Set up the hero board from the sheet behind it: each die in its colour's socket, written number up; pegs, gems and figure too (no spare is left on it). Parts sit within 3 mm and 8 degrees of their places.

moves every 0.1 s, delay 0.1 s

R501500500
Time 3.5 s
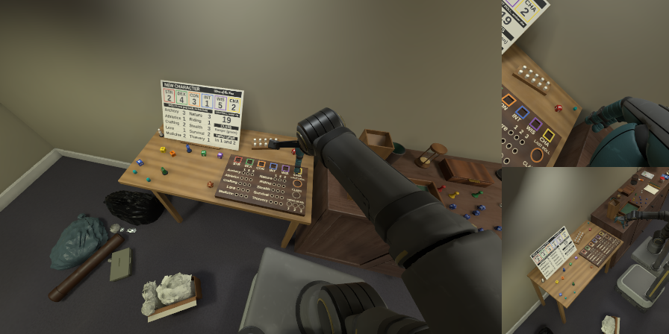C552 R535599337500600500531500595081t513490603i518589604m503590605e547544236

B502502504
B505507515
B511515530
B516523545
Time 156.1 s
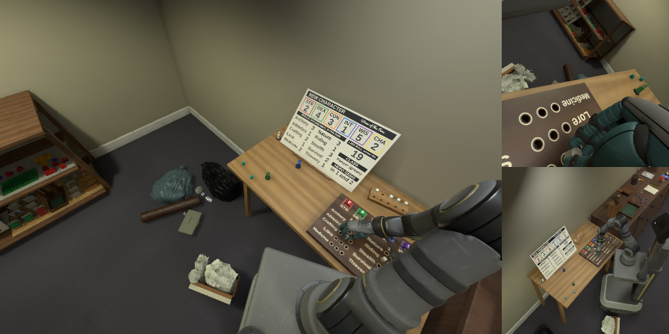C553 R586671304500600499412501547006t514528605i521547606m505546605e578558272

hold
R501502500t500503499i499498499m500499500
R501505500t500501500i500499500m500499500
Rt500499500i500501500m500501500
R500503500t500498500i500502500m500502500
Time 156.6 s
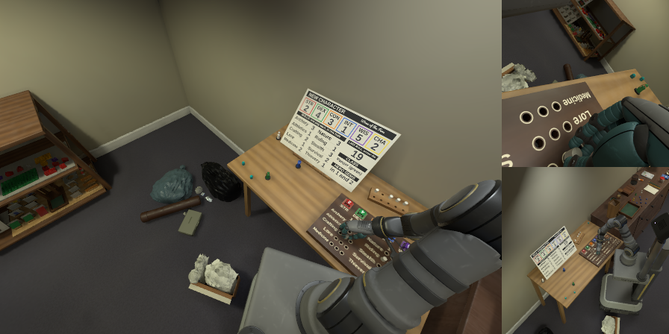C553 R586672304500600499412500547007t514527605i521548606m505546605e578558272

Rt500498500i500503500m500503500
Rt500497500i500503500m500503500
Rt500496500i500507500m500506500
Rt499498500i500505500m500506500
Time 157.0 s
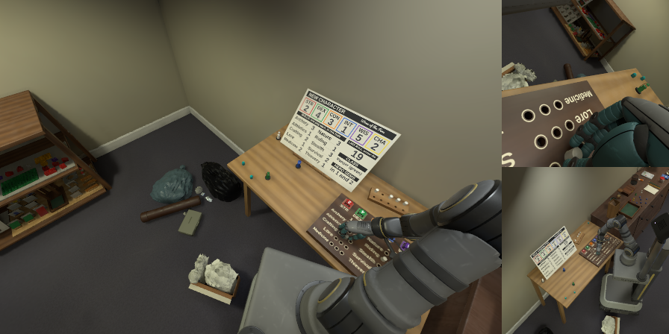C553 R586673304500600499412501547012t514525605i521550606m505549605e578559273

hold
R500498500
R500489500
R501479501
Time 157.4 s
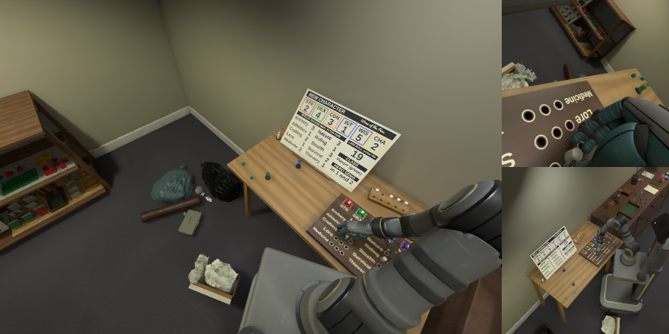C553 R586673304500600499412501547020t513523605i521555606m505555605e578558272

R507467505500503500500
R515463511500508500500
R533469523500516500500e497495492
R549480533500524500500
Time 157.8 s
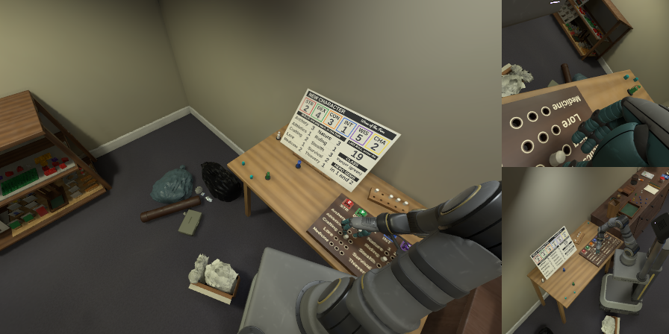C553 R588664305500600499413501549020t513523605i521555606m505555605e574555269

R563491542500531500500
R569497547501534500500
R571499549501535500500
R571500549501535499500
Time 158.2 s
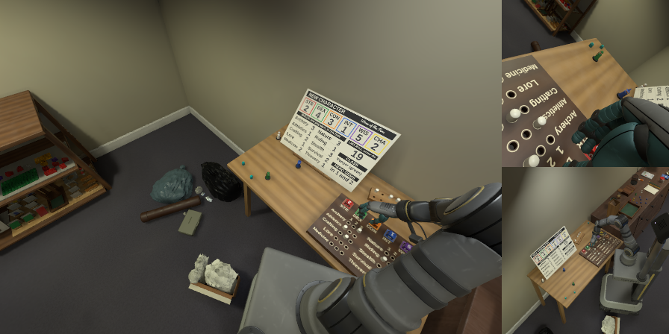C553 R608659319499600498435501576020t513523605i521555606m505555605e580560273

R571500549501535499500
R570501548501535499500
R567503546501534499500
R560506542501531499500
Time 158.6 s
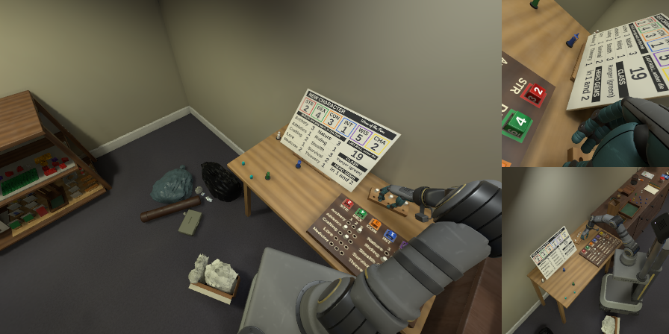C553 R631659334499600499468501595020t513523605i521555606m505555605e587570280

R546515533501524499500e516534515
R532523523501517499500
R518526512i499500499
R508524505
